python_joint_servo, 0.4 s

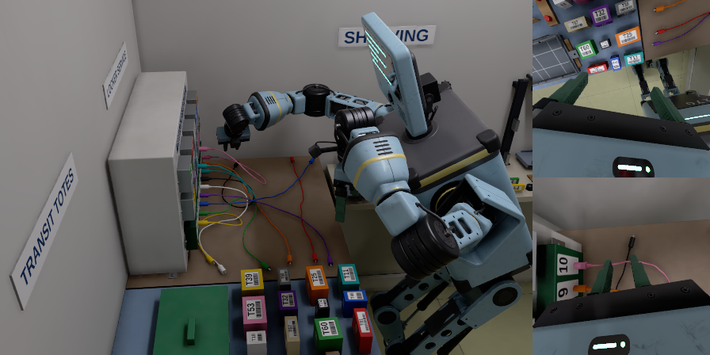R joints 120 46 -90 75 57 -101 106, 625 -466 125, 10 -56 -82, -99 -17 0, 32. L joints 149 49 -76 117 127 -111 49, 356 214 334, 0 0 -100, -48 -88 0, 110. Torso joints 379. Base. Camera 626 1227 1056, -6 -84 -53, -100 8 -1
right.servo_j([2.093, 0.806, -1.576, 1.308, 1.001, -1.764, 1.843])
right.gripper.move(0.032)
left.servo_j([2.600, 0.855, -1.329, 2.049, 2.208, -1.933, 0.861])
left.gripper.move(0.110)
torso.move(0.379)
base.move(0.000, 0.000, 0.000)

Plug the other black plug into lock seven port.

right.servo_j([1.991, 0.744, -1.571, 1.117, 0.996, -1.757, 2.000])
left.servo_j([2.598, 0.857, -1.330, 2.052, 2.207, -1.931, 0.861])
